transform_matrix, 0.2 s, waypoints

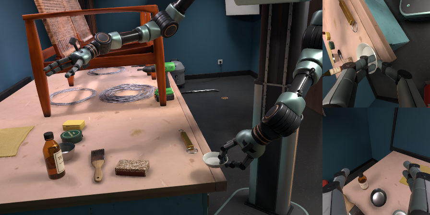R 682 -548 337, 94 0 -34, 0 -100 0, 124, tips 0 -71 146, 12 69 147, -12 70 147. L 485 45 63, 4 -66 -75, -6 75 -66, 0, tips 0 9 145, 12 -8 147, -12 -7 147. Camera 1198 409 537, -71 -62 -33, -65 76 -6
right matrix: 0.342 0.002 0.940 0.682 0.003 -1.000 0.002 -0.548 0.940 0.002 -0.342 0.337; gripper: 0.124; thumb: 0.000 -0.071 0.146; index: 0.012 0.069 0.147; middle: -0.012 0.070 0.147
left matrix: -0.998 -0.060 0.037 0.485 -0.069 0.747 -0.661 0.045 0.013 -0.662 -0.750 0.063; gripper: 0.000; thumb: 0.000 0.009 0.145; index: 0.012 -0.008 0.147; middle: -0.012 -0.007 0.147

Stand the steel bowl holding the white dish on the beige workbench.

right matrix: 0.342 0.003 0.940 0.682 0.002 -1.000 0.002 -0.548 0.940 0.001 -0.342 0.327; thumb: 0.000 -0.070 0.146; index: 0.012 0.070 0.147; middle: -0.012 0.069 0.147
left matrix: -0.998 -0.059 0.037 0.485 -0.069 0.747 -0.661 0.045 0.012 -0.662 -0.749 0.064; thumb: 0.000 -0.006 0.137; index: 0.012 0.006 0.140; middle: -0.012 0.004 0.141
